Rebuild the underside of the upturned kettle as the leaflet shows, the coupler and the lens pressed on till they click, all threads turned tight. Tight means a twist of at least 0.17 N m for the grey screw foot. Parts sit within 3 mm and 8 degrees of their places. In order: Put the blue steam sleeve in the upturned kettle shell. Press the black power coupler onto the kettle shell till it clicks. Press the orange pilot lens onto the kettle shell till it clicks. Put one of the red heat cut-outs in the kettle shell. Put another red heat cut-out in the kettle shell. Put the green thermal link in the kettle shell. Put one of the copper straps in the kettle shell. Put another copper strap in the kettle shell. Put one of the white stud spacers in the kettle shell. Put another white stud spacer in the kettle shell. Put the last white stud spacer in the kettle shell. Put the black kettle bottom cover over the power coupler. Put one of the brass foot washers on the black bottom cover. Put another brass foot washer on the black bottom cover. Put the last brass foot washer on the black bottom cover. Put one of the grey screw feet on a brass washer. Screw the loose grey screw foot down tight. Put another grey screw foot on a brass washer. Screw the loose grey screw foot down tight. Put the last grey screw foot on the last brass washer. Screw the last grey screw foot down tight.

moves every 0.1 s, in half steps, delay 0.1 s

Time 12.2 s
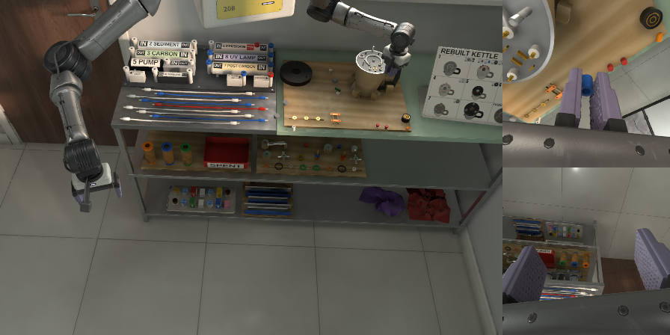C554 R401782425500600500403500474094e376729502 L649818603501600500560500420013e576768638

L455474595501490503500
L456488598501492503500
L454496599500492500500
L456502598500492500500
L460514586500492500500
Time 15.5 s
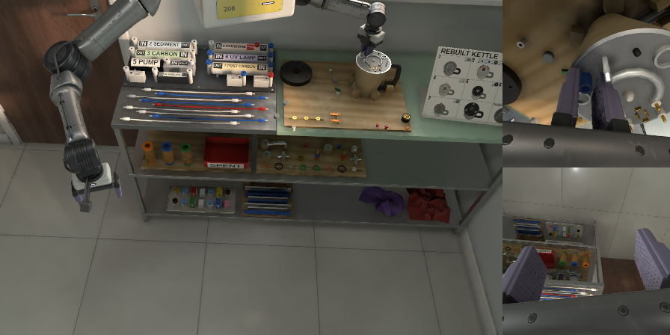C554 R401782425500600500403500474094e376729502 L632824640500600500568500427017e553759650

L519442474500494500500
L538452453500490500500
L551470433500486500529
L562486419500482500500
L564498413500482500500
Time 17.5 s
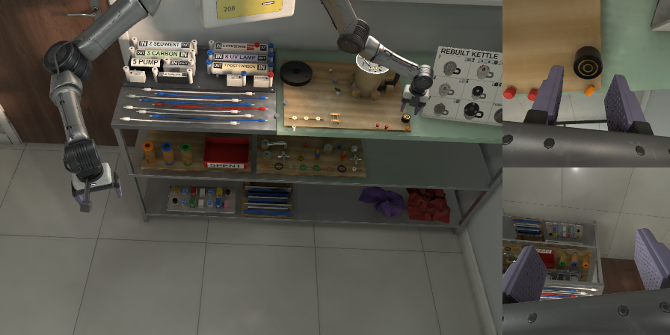C554 R401782425500600500403500474094e376729502 L675855582499600500596501471046e603774599

hold
L501500498500500500500
L500500500
hold
L500502500
L500510500
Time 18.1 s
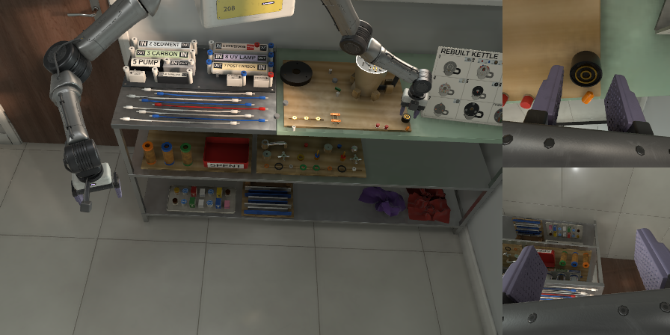C554 R401782425500600500403500474094e376729502 L675858582500600500596500471046e605773597

L500520500
L498524499
L498522499
L500518500
L502516501
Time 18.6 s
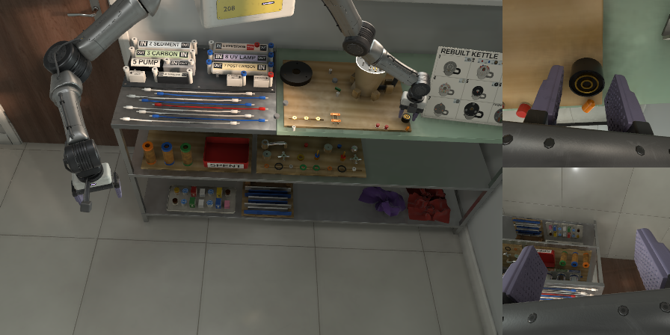C554 R401782425500600500403500474094e376729502 L675862582500600500596500471046e607772594

hold
hold
hold
L499502502500500500482
hold
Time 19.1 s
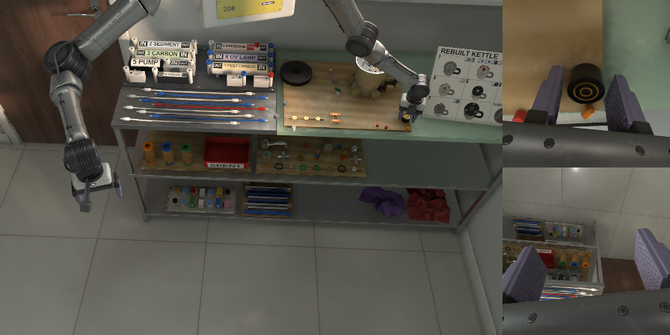C554 R401782425500600500403500474094e376729502 L675864582500600500596500471046e609771592

L500500500
hold
hold
hold
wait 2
L500482500
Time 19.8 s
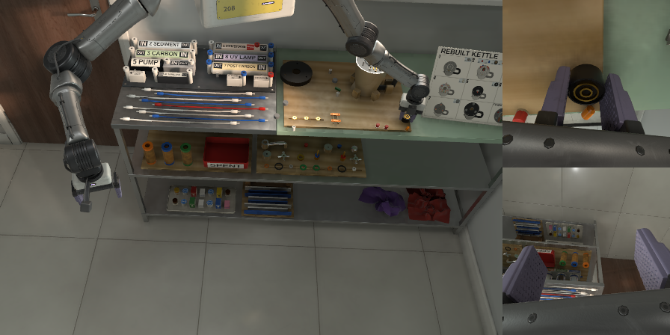C554 R401782425500600500403500474094e376729502 L675865582500600500596500471034e609771592

L500462500
L497444505
L493434510
L485428519500496500500
L476424530500494500500
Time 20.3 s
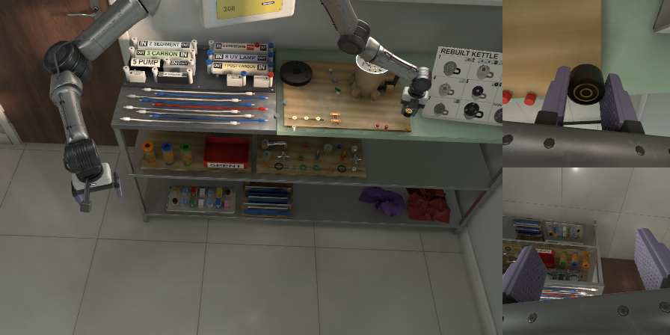C554 R401782425500600500403500474094e376729502 L675854583500600500596500471034e602774600

L464424544499492502500
L457426555499492502500
L453428560502490501500e444498568
L451428561502490501500
L450426563499490502500
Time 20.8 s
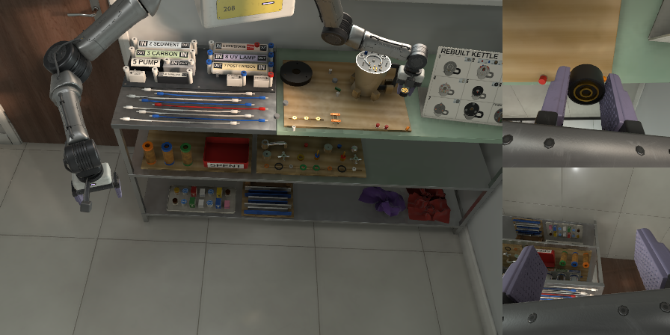C554 R401782425500600500403500474094e376729502 L666835594501600500598500478034e588776616

L450426563499490502500
L451428564500490500500
L451430564500488500500
L446438568500488500500
L444448571501488503500
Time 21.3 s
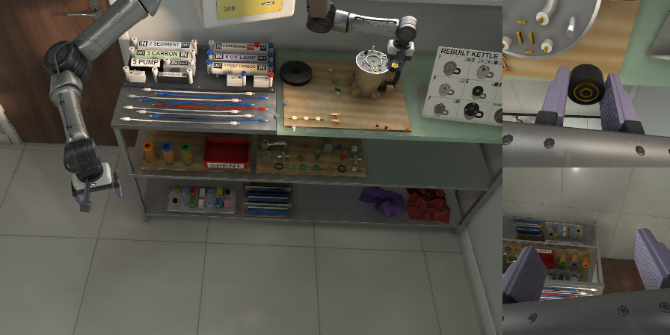C554 R401782425500600500403500474094e376729502 L653816610501600500599499487034e573774630

L443476573501488503500
L446506568500488500500
L459536548500492500500
L478550526
L493550510
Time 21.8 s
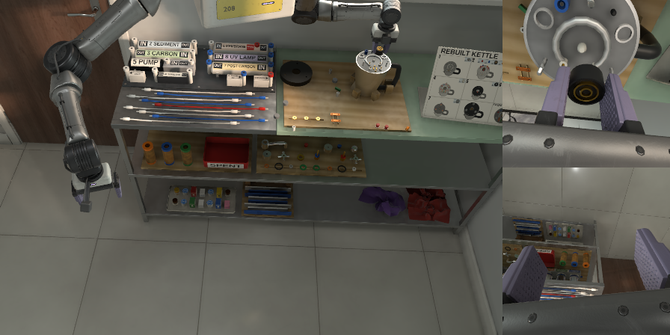C554 R401782425500600500403500474094e376729502 L639812627500600500600500497034e559771636

L498540503
L500522500
hold
L500500500
hold
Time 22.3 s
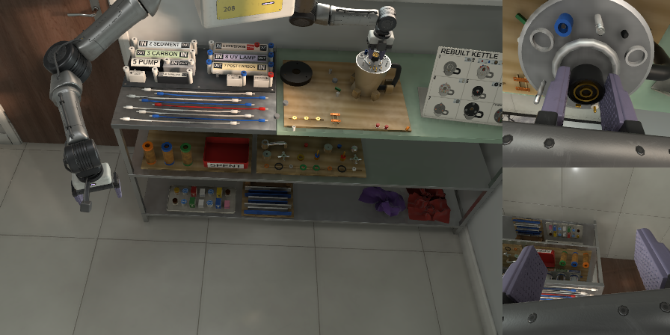C554 R401782425500600500403500474094e376729502 L639821628500600500600500497034e557772635

hold
L500504500e499496504
L502508501
L502510501
L501510498
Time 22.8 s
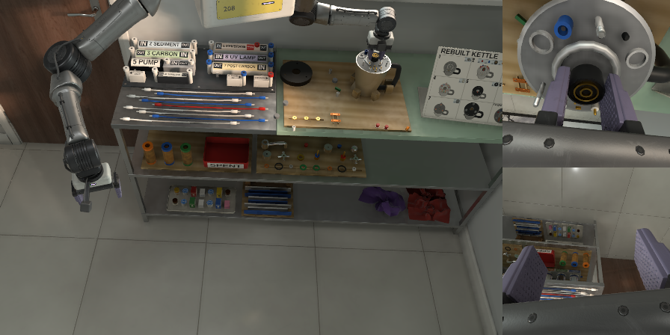C554 R401782425500600500403500474094e376729502 L639822628500600500600500497034e557771635

L501512498
L500512500
L500498500
L500494500
hold
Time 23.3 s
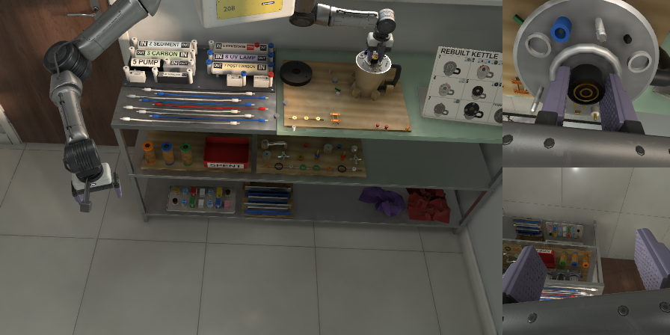C554 R401782425500600500403500474094e376729502 L639823628500600500600500497034e558772634

hold
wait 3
L500498500
L500498500498498499500
hold
L498500499
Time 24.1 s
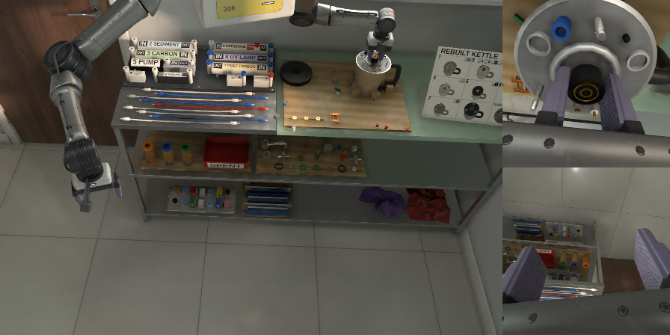C554 R401782425500600500403500474094e376729502 L639823628500600499600500498034e557772635

L498504499
L500508500
L500508500
L500504500
hold
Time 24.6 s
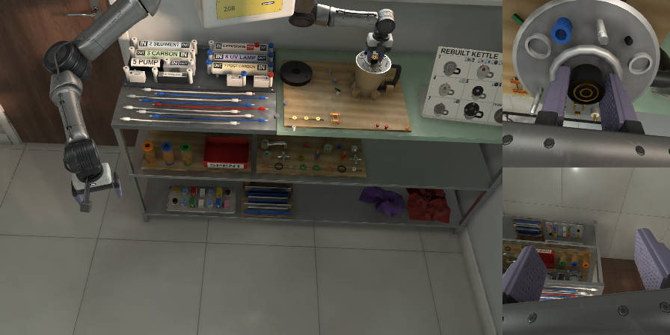C554 R401782425500600500403500474094e376729502 L639824628500600499600500498034e557772634

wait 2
L500504500
L500510500
L500514500
L500520500
L498522499
L498524499
hold
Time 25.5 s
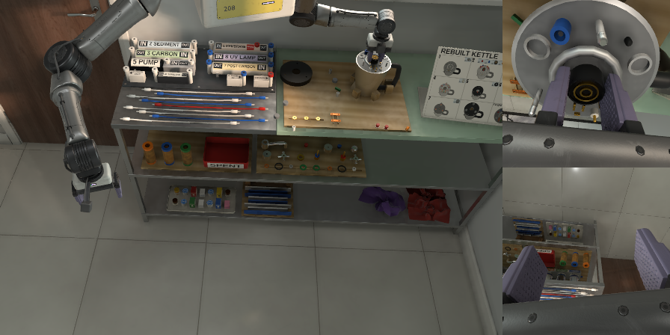C554 R401782425500600500403500474094e376729502 L639824628500600499600500497034e557772634

L498526499
hold
hold
hold
L498528499
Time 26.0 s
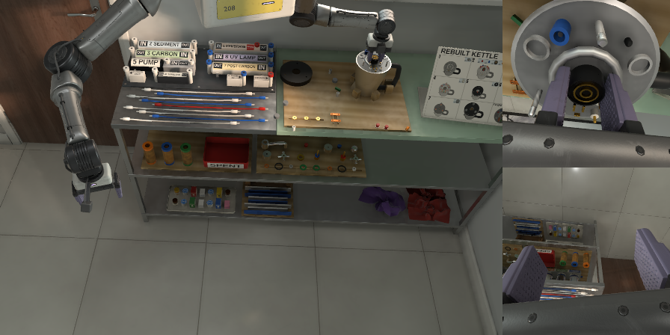C554 R402783425500600500403500474094e376729502 L639825628500600499600500497034e557772634

L498530499
L497532498
hold
L497532498
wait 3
L498534499
hold
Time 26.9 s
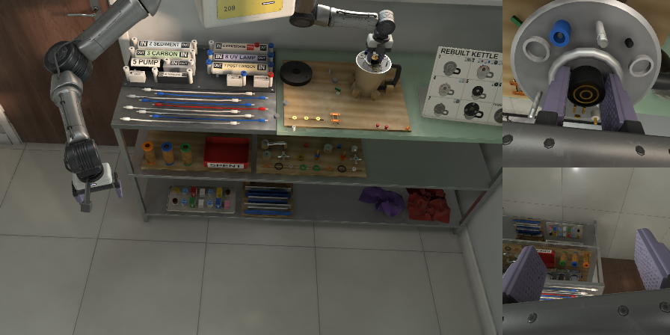C554 R402783425500600500403500474094e376729502 L639825628500600500600500497034e557772634

hold
hold
L497522498
L497512498
L498506499
L498500499
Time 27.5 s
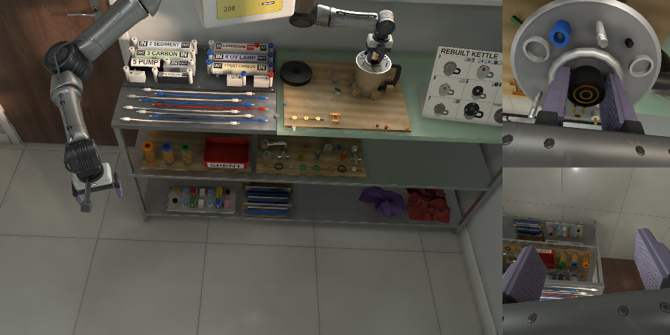C554 R401782425500600500403500474094e376729502 L639825628500600500600500497034e557772634

L498498499
L500498500500500500500
L500500500
hold
hold
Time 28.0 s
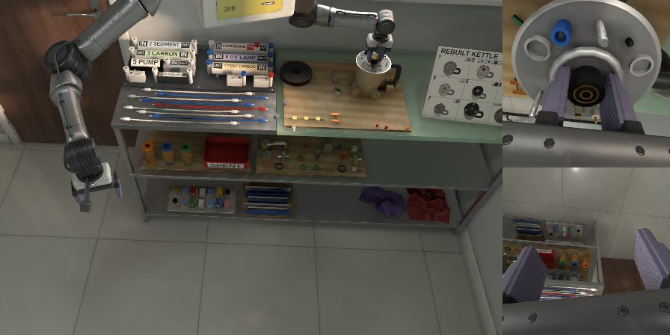C554 R401782425500600500403500474094e376729502 L639825628500600500600500497034e557772634

hold
L500494500
L500488500
L500486500
L500488500
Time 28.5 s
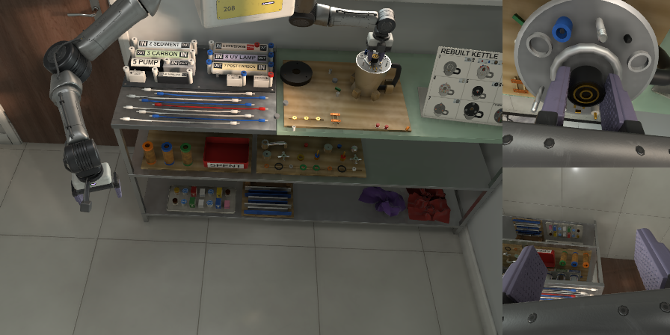C554 R401782425500600500403500474094e376729502 L639823628500600500600500497034e557772634

L500492500
L500496500
hold
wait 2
L500502500
L500504500501500498500
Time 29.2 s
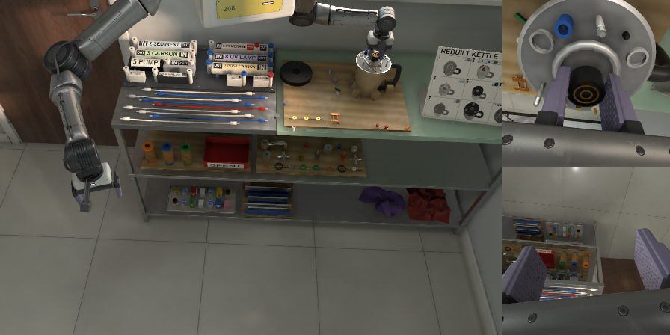C554 R401782425500600500403500474094e376729502 L639822628500600500600500497034e557772635

L500504500
L500504500
L500506500
L500508500
L500508500
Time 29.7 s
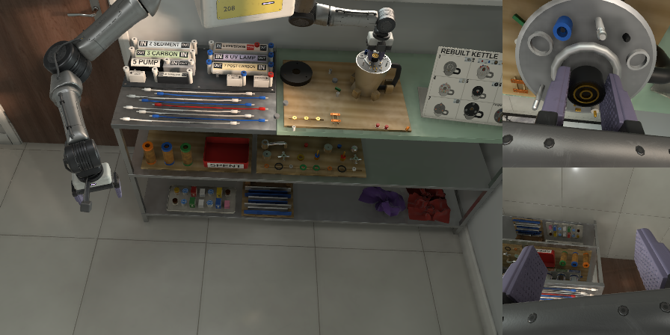C554 R401782425500600500403500474094e376729502 L639823628501600500600499497034e557772634

L500508500
L500508500
L500508500
L500506500
hold
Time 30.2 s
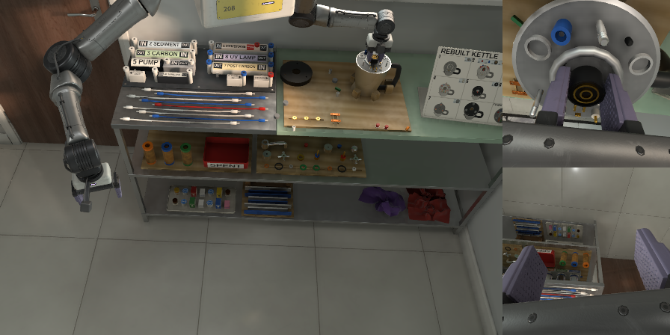C554 R401782425500600500403500474094e376729502 L639825628501600500600499497034e557772634

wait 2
L500502500
L500508500
L500514500
L500518500
L498522499
L498524499
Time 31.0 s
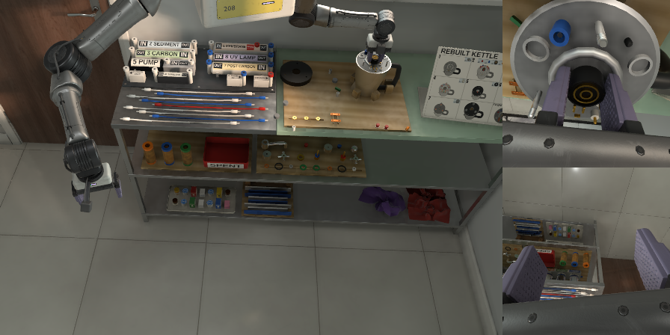C554 R401782425500600500403500474094e376729502 L639825628501600500600499497034e557772634

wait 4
L498526499
L498528499
L498532499
hold
L498532499
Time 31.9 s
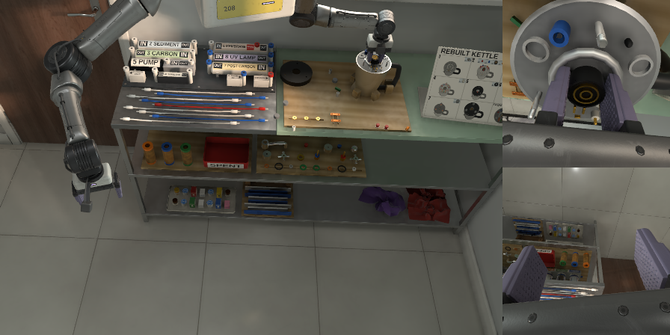C554 R402783425500600500403500474094e376729502 L639825628500600500600500497034e557772634

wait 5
L498524499
L498514499
L498506499
L498502499
L498502499
L498500499500500500500
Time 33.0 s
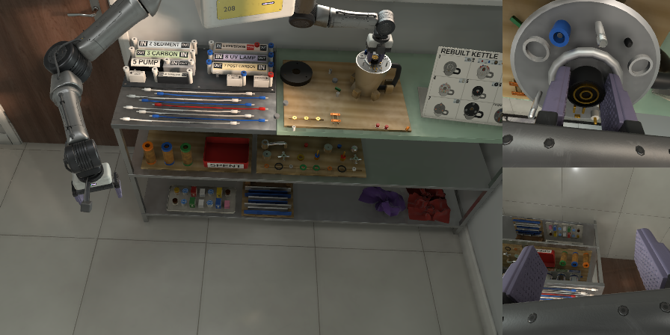C554 R401782425500600500403500474094e376729502 L639825628501600500600499497034e557773634

hold
hold
hold
L500494500
L500488500
L500484500
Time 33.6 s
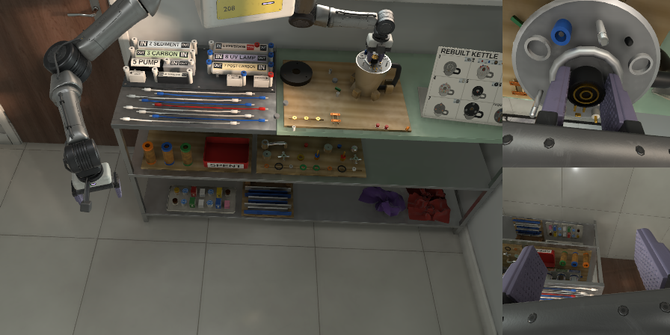C554 R401782425500600500403500474094e376729502 L639824628501600500600499497034e557772634

L500486500
hold
hold
L500500500
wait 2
L502502501
L502504501
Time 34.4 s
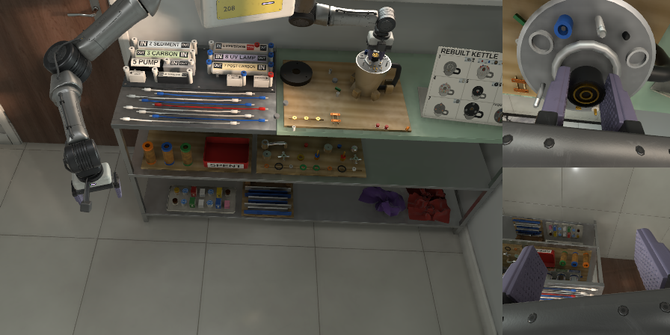C554 R401782425500600500403500474094e376729502 L639822628501600500600499497034e557772634

hold
L500502500
L500504500
L500508500502500501500
L498510499
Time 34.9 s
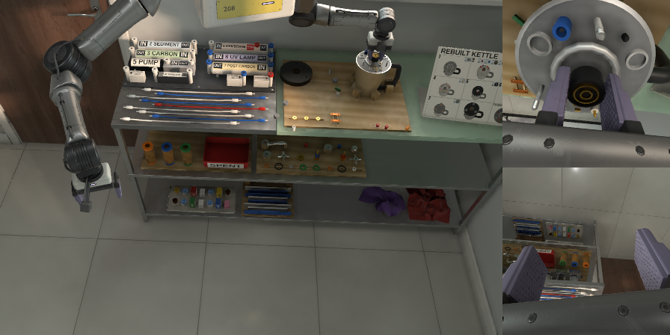C554 R401782425500600500403500474094e376729502 L639822628501600500600499497034e557772634

L500508500
L500508500
L500508500
hold
L500502500
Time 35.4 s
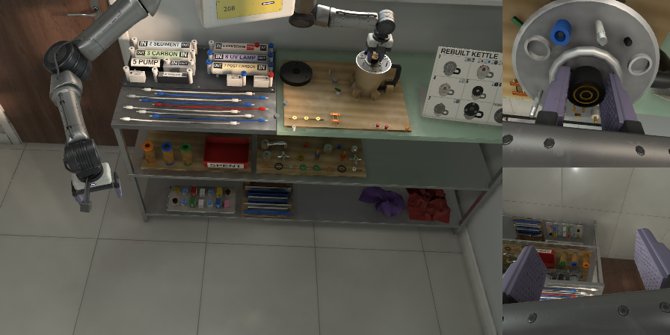C554 R401782425500600500403500474094e376729502 L639825628500600501600500497034e557772634

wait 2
L500502500
L500508500
L500514500
L500520500
L498522499
L498524499
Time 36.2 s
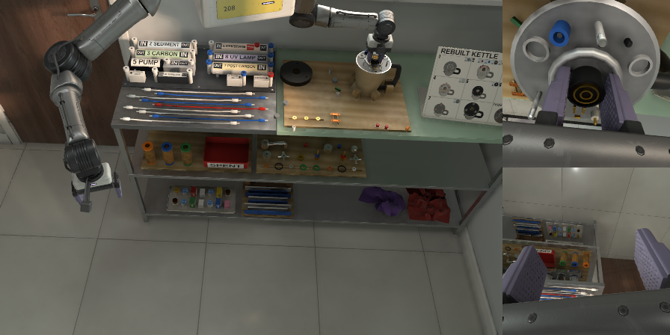C554 R401782425500600500403500474094e376729502 L639825628500600501600500497034e557772633

hold
L498526499
hold
hold
L498528499
L498530499
L498532499
hold
L497534501
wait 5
L497524498
L497514498
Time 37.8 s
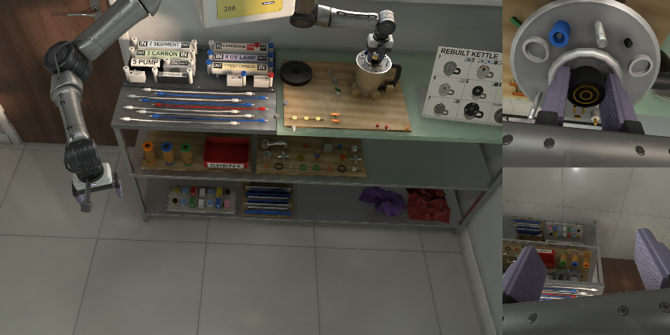C554 R402783425500600500403500474094e376729502 L639825628500600501600500497034e558772633

L498508499
L498502499
L500500500
L500500500
L500500500
hold
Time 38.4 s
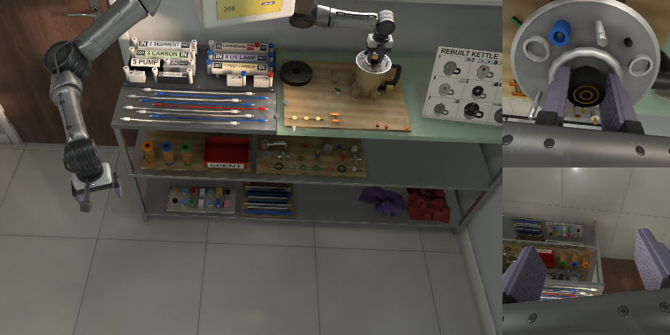C554 R401782425500600500403500474094e376729502 L639825628500600501600500497034e557773633

hold
L500494500
L500488500
L500484500
L500486500
L500492500
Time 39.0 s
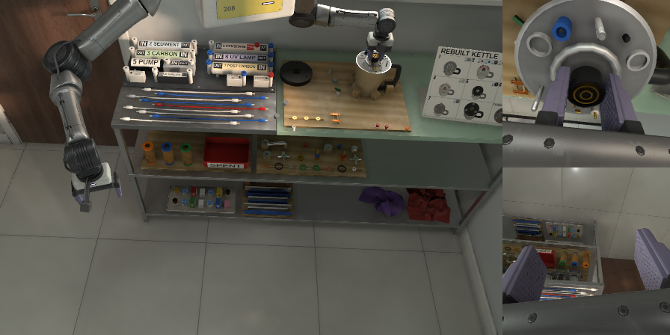C554 R401782425500600500403500474094e376729502 L639822628500600501600500497034e557772634

hold
L500500500
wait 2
L500504500
L500510500
L500512500
L500510500
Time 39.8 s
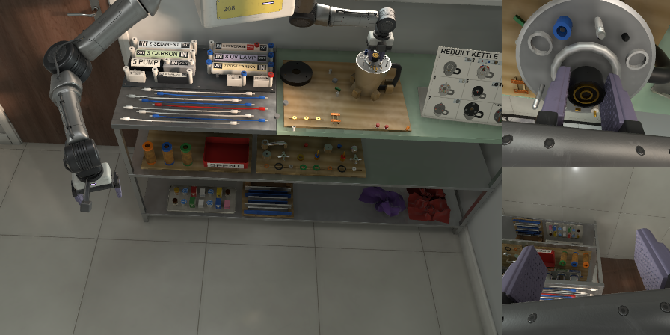C554 R401782425500600500403500474094e376729502 L639822628500600501600500497034e557772634

L500510500
L500510500
L500508500
hold
L500500500
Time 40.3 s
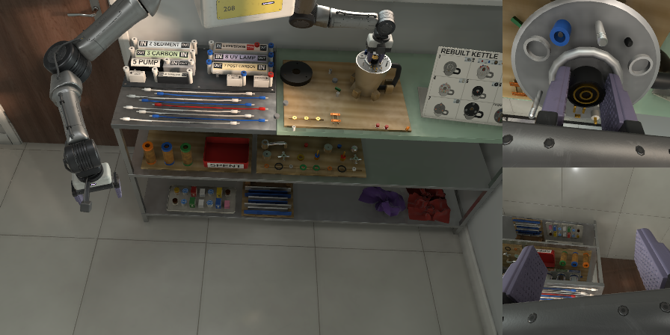C554 R401782425500600500403500474094e376729502 L639825628500600501600500497034e557773633

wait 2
L500506500
L500512500
L500516500
L500520500
L498522499
L497524501
hold
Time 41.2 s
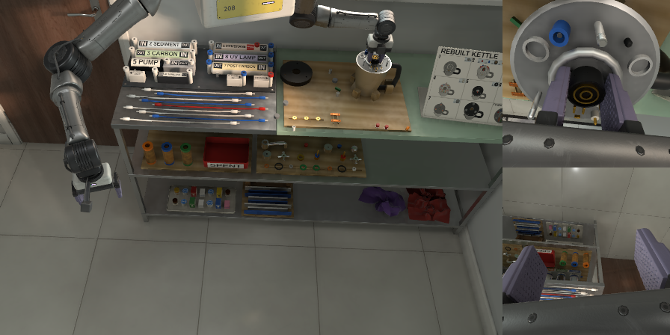C554 R401782425500600500403500474094e376729502 L639825628500600501600500497034e557773633

hold
hold
L497526501
L497530501
L497532501
L498534499
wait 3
L497532501
hold
hold
L497534501
hold
L497536501
L498538499
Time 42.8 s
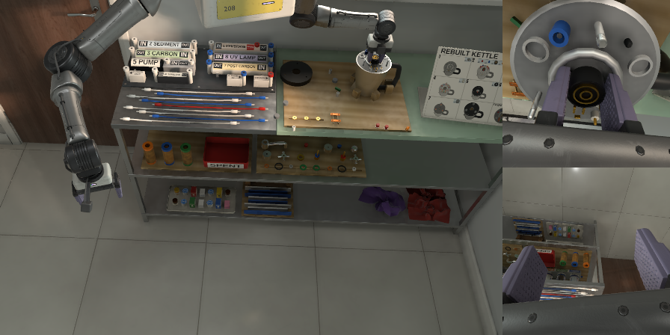C554 R402782425500600500403500474094e376729502 L639825628500600501600500497034e557773633

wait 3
L496526499
L496516499
L498508499
L500500500
hold
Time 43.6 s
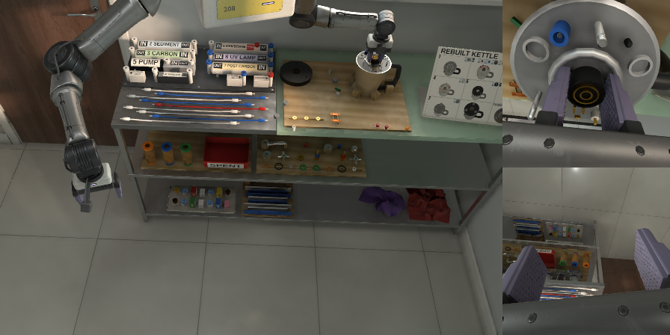C554 R401782425500600500403500474094e376729502 L639825628500600501600500497034e557773633

L500498500
hold
hold
hold
L500494500
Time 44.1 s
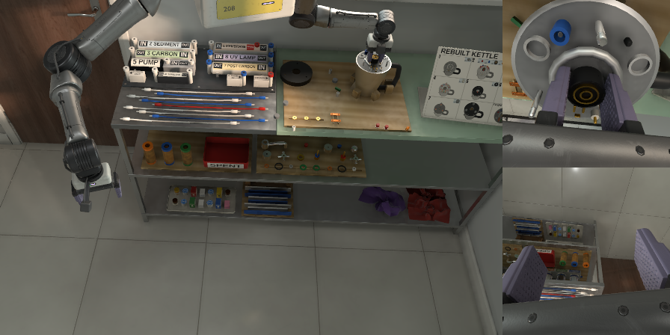C554 R401782425500600500403500474094e376729502 L639825628500600501600500497034e557773633

L500488500
L500486500
L500488500
L500492500
hold
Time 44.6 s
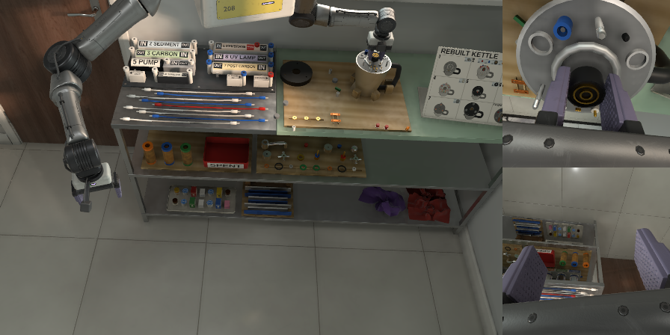C554 R401782425500600500403500474094e376729502 L639822628500600501600500497034e557772634

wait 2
L500502500
L500506500
L500510500
L500512500
L500512500
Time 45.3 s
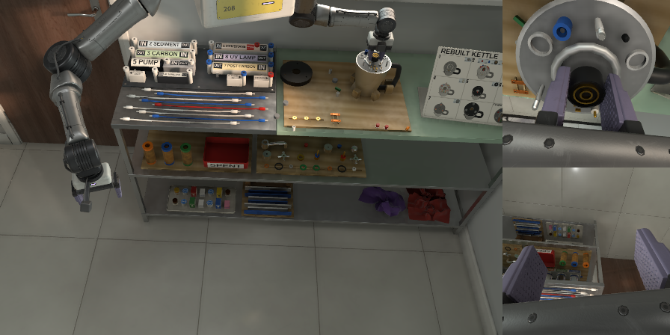C554 R401782425500600500403500474094e376729502 L639823628500600501600500497034e557772634

L500512500
L500508500
L500504500
L500502500501500498510
L500502500501500498505
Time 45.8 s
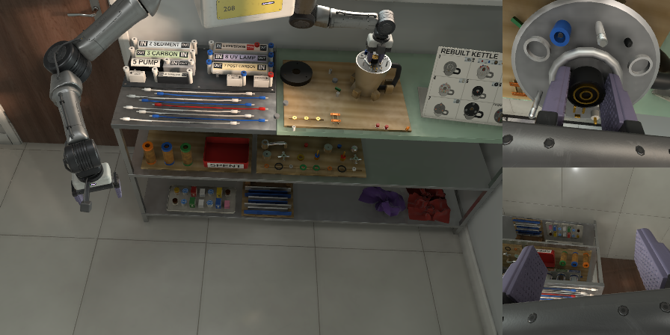C554 R401782425500600500403500474094e376729502 L639825628500600501600500497034e557773633

L500502500500500500500
L500500500
hold
hold
hold
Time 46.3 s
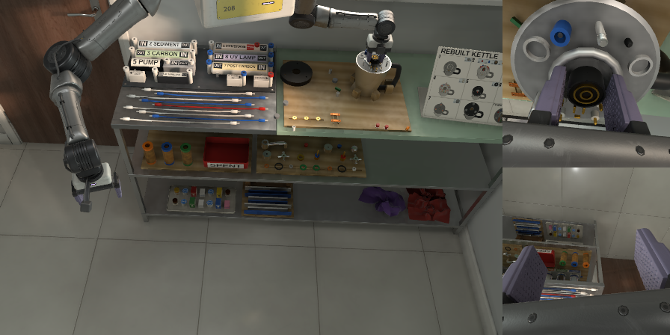C554 R401782425500600500403500474094e376729502 L639825628501600501600499497039e557773633

hold
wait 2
L500496500
L501492498497500501481
L500492500
hold
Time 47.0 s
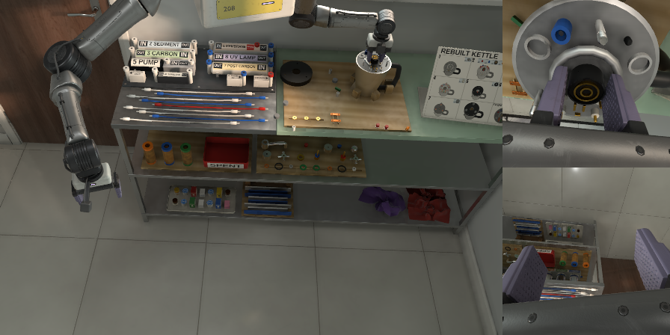C554 R401782425500600500403500474094e376729502 L639824628501600500600499497039e557773633

L500500500
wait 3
L500502500
L500508500
L500514500
L500520500
L500526500
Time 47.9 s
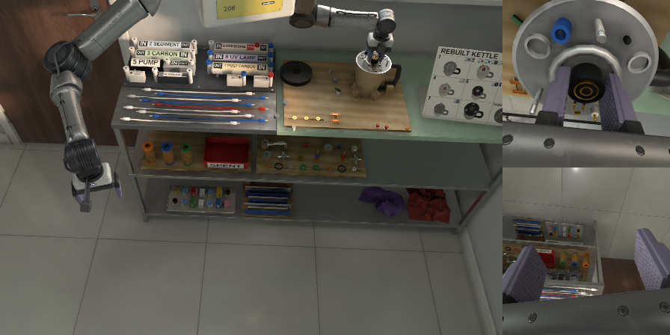C554 R401782425500600500403500474094e376729502 L639824628500600500600500497034e557773633

L497530501
L497534501
hold
hold
L496534499
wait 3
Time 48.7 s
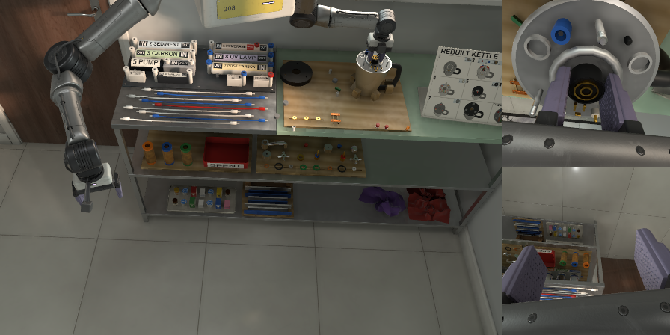C554 R402783425500600500403500474094e376729502 L639824628500600500600500497034e557773633

L498534499
L498536499
hold
L496536499
L496536499
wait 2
L497530501
L496524499
L498518499
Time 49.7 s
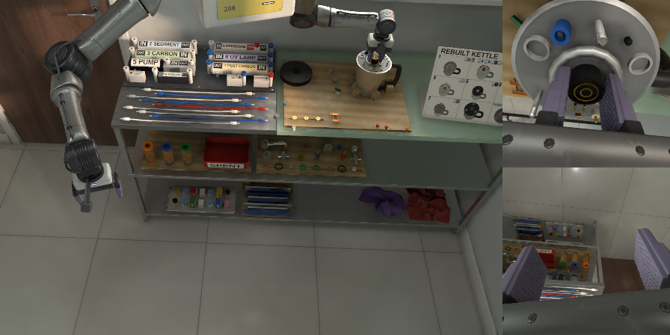C554 R402783425500600500403500474094e376729502 L639824628500600500600500497034e558773633

L498514499
L498510499
L498508499
hold
hold
hold
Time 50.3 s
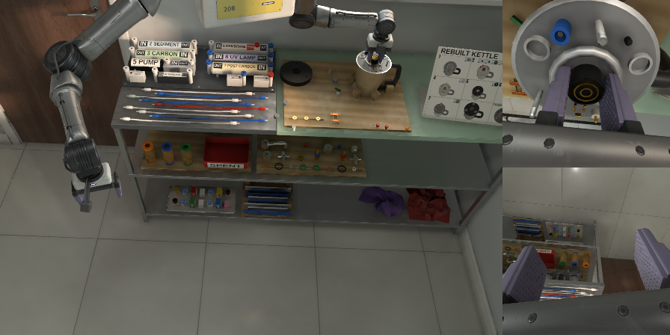C554 R401782425500600500403500474094e376729502 L639825628501600500600499497034e557773633

L500508500499500502509
hold
hold
hold
hold
L500506500500500500509
